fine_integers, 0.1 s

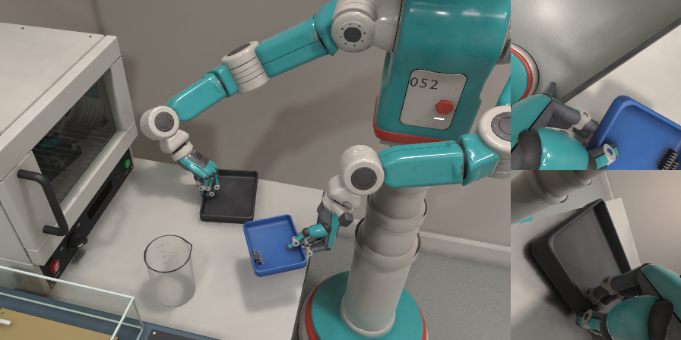R 225 -387 14, 23 3 -97, -10 99 0, 0, tips 7 28 82, 15 35 82, 5 36 82, -6 28 37, -14 27 33. L 376 -187 82, 43 -83 -37, 1 -40 92, 0, tips 10 -25 81, 14 -34 83, 3 -34 82, -8 -33 80, -19 -33 72. Camera 845 -122 671, -72 -19 -67, -25 97 -1
22549,-38701,1442,-1512,29064,195,0,744,2803,8236,1507,3514,8226,487,3567,8229,-643,2822,3717,-1441,2744,3334,37635,-18691,8233,19483,2921,4342,0,1046,-2493,8126,1390,-3449,8303,321,-3422,8213,-829,-3273,8022,-1859,-3256,7177

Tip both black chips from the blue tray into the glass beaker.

22571,-38648,1333,-1530,29068,199,0,1144,5803,6336,1207,2215,7526,334,2233,7408,-650,2789,3706,-1420,2748,3324,38166,-19485,8043,19431,3023,4430,0,994,-4364,7305,1215,-1710,7388,323,-3246,8124,-791,-3086,7934,-1555,-2902,6962
